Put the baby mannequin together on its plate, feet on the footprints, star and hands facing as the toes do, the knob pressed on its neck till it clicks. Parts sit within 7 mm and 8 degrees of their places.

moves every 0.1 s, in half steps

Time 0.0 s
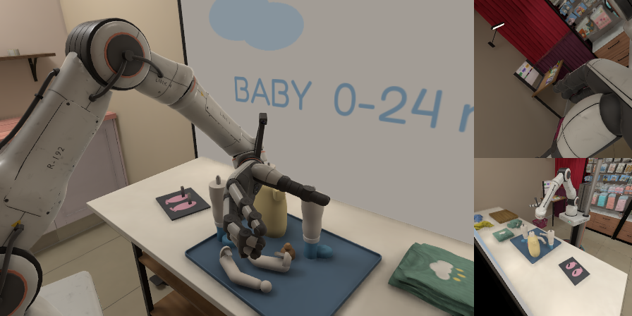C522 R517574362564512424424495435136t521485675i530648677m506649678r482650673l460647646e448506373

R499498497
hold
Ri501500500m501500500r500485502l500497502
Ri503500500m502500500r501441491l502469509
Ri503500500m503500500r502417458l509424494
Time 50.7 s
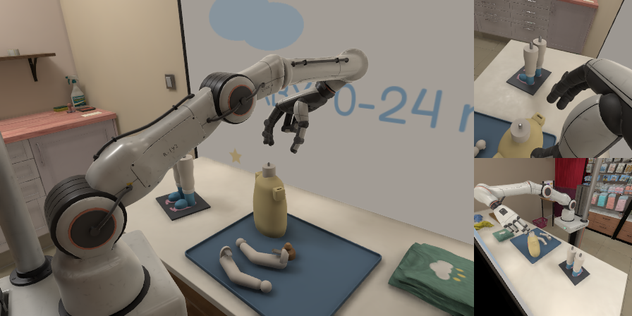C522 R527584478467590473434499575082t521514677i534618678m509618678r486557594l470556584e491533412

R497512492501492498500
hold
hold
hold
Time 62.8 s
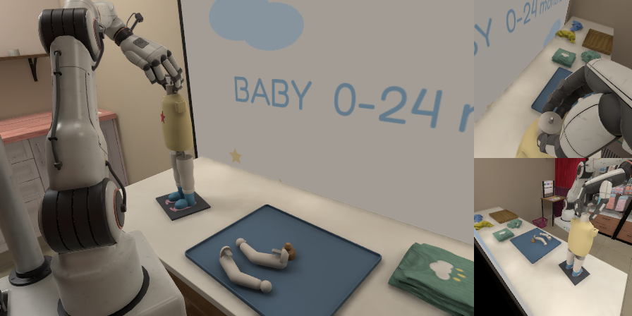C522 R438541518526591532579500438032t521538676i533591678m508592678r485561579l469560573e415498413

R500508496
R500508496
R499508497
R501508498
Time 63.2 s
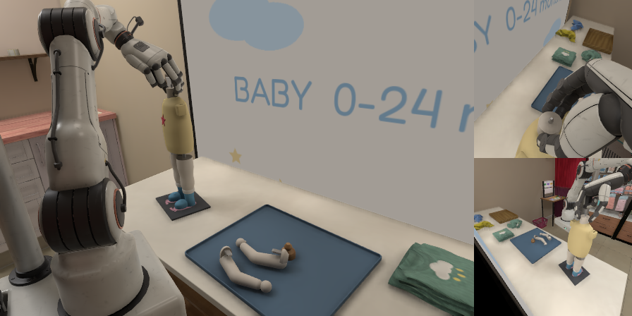C522 R438544518526591532579500438032t521538676i534590678m508592678r486561579l469560573e415498413

R502508496
R500508496
R500506496
R499508497
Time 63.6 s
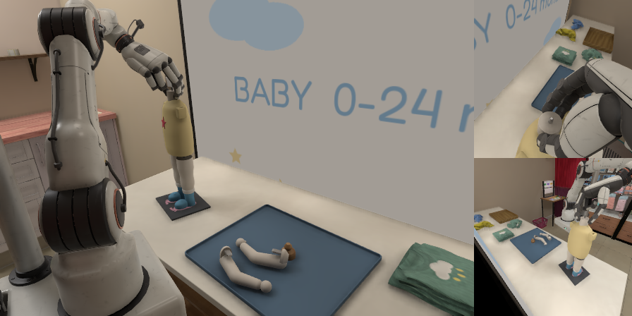C522 R438546518526591532579500438032t521538676i534590678m508592678r486561579l469560573e415498413

R501508498
R502508496
R502508496
R500508496
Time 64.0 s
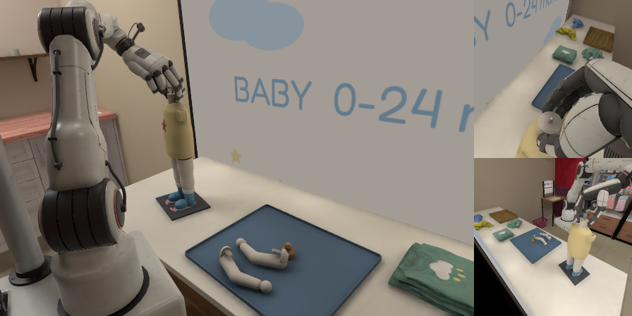C522 R438549518526591533579500438032t521538676i534590678m508592678r486561579l469560573e416498413

R500508496
R499506497
R501506498
R501496498
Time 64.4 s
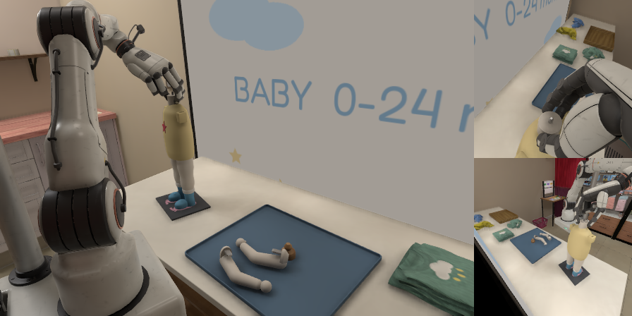C522 R438550518526591533579500438032t522538676i534590678m508592678r486561579l469560573e415497412

hold
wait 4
Rt503527492i497485495m500487495
Rt501512497i499494498m500494498
Rt500499500i501500500m500501500
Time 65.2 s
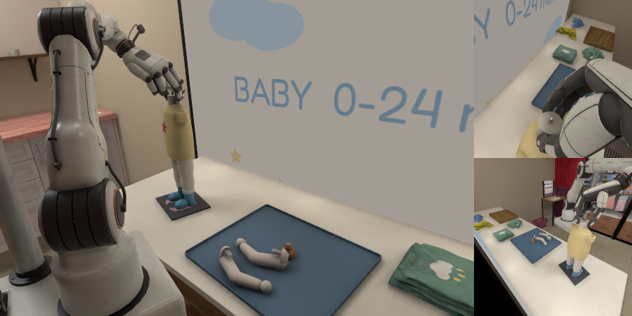C522 R438550518526591532579500438033t521537676i534590678m509592678r486561579l469560573e416498413

Rt500499500i500501500
Rt500499500i500502500m500502500
R500496496t500499500i500502500m500502500
R497488492t500497500i500505500m500504500r500500501l500500501
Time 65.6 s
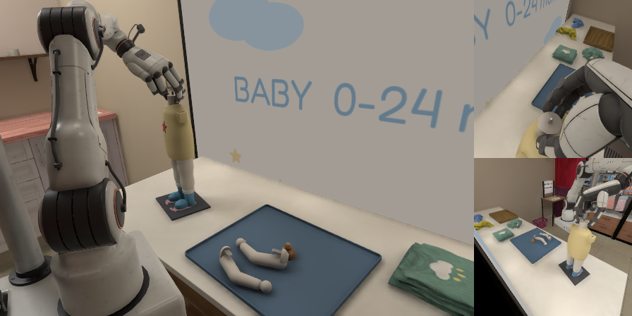C522 R437549518526591532579500438038t521535677i534593678m508595678r486561579l469560573e416498413

R494480488t500492500i500511500m500509500r500500504l500500504
R488472483t500488500i499515500m500514500r500499506l501497507
R487468481t500485500i499517500m500516500r500497510l502495506
R489470481t500484500i500517500m500517500l501497505
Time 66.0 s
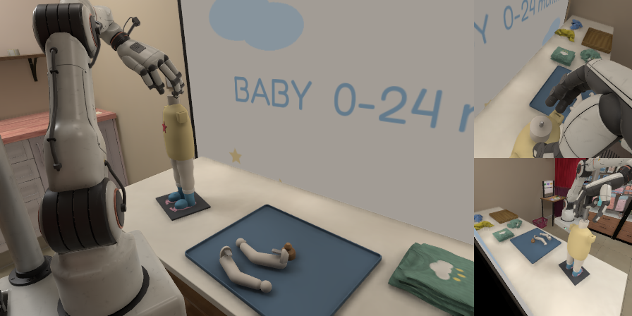C522 R435543515526591533579500438071t521520677i533612678m509612678r486558589l469556580e415496410

R492478485t500483500i500517500m500517500r500500503l501498504
Ri500512500r500500503l501500502
R499498497l501500503
R501500498
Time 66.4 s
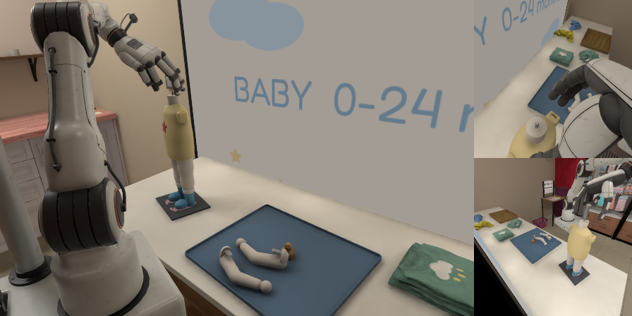C522 R434541514526591532579500438099t521506677i534627678m509626678r486558593l470555584e415496409

Rr500499502
Rr500499501
Rt500498500i498504500m500493498
Rt500491500i495511500m498468486
Rt501484500i492517499m499447461
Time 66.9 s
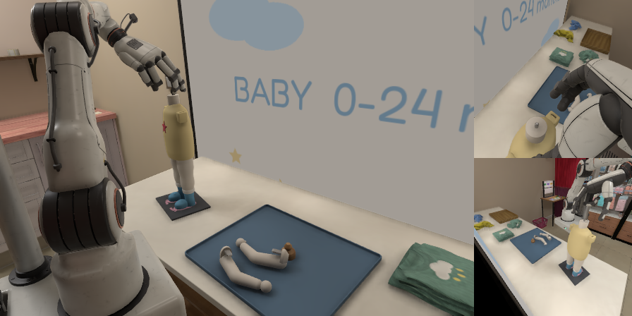C522 R434541514526591532579500438098t521499677i530636679m508602668r486557594l470555585e415496409

Rt500483499i491515498m500449444
Rt501489498i497510498m498471452
Rt500495499m499488473
Ri497502499m501497490
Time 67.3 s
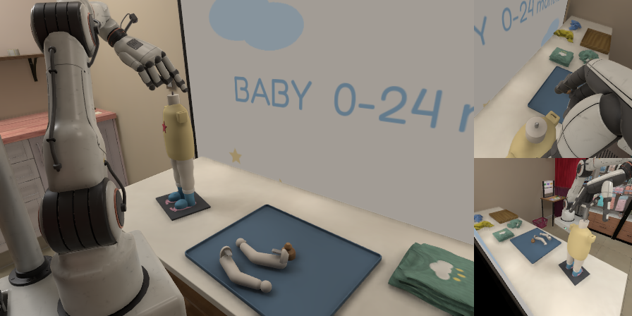C522 R434541514526591532579500438100t521484675i526649677m507562612r486557594l470555585e415496409

Rm501500492
R502498496500498500500t500503501i496497501
R511494492500494500500t500508502i498492502
R523488484499490502500t500511501i499489501
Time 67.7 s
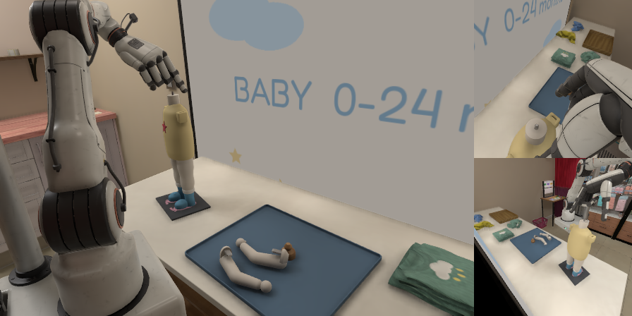C522 R436541513525591533581500441090t521490677i521640679m508562606r486557594l470555585e415495408

R537484474500482504500t500512500i500490500
R550480466499474506500t500510500i500492499
R562478459497468507500t500511500i500491500
R570480456497464507500t500512500i500488500
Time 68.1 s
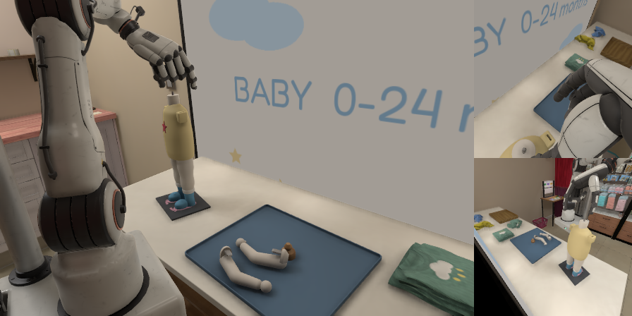C522 R447537506513593535591503459069t522505677i521628678m508562606r486557594l470555585e421488393

R571484454497464507500t500511500i500489500
R570486456497464505500t500510500i500489500
R572492457496464505500t500510500i500488500
R575498456496464503500t500509500i500489500
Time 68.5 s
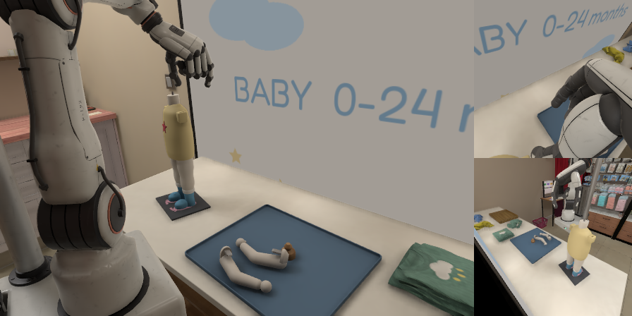C522 R461535498498594534599507485047t521518677i521612678m508562606r486557594l470555585e426484374

R574504458496464503500t500509500i500495500
R574510458496466503500t500502500i500497500
R575518459499466502500t500503500
R575526460499466502500i500495500
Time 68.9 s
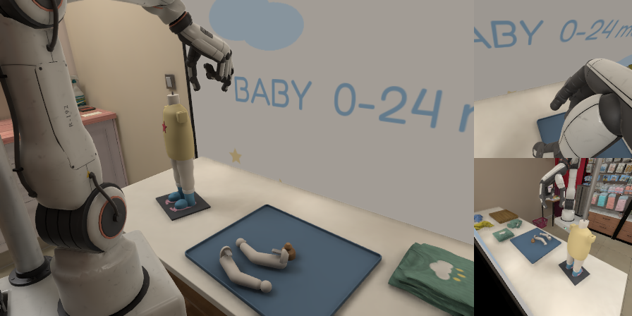C522 R476539489486594531599510512040t521524677i522608678m508562605r486557594l470555585e425483362

R571530463500466500500t500507499i500491499m500500497r500500497l500501497
R565534467500470500500t500501500i500500499m501500500r500499500l500501500
R558536468500474500500i500503500m500500501r500500501l500500501
R554538471500474500500
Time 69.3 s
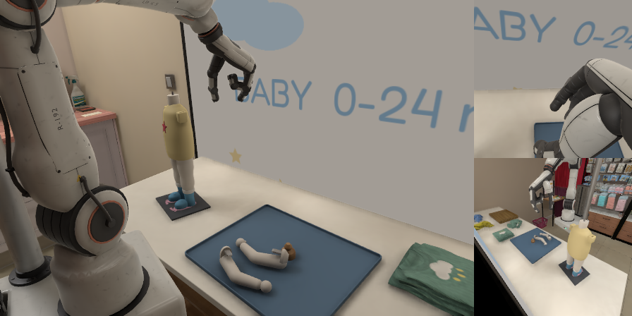C522 R489546483478594526593512535037t521526677i522607678m509562605r486557594l470556585e423483359

R551538473503476499500
R548538474503478499500
R543540474502480501500
R541540475500480500500
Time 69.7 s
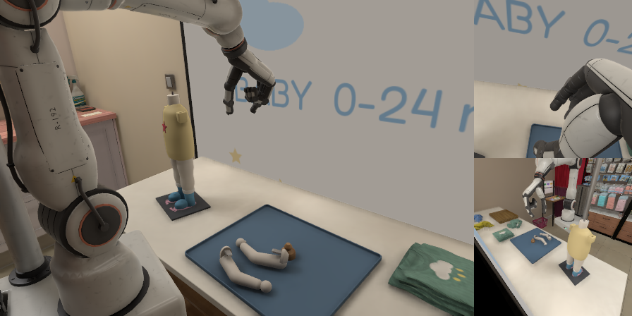C522 R499555478473593523586512550037t521526677i522607678m509562605r486557594l470556585e423483362

R537540478501480498500
R537540478502480501500
R537542478502480501500
R535542477502480501500
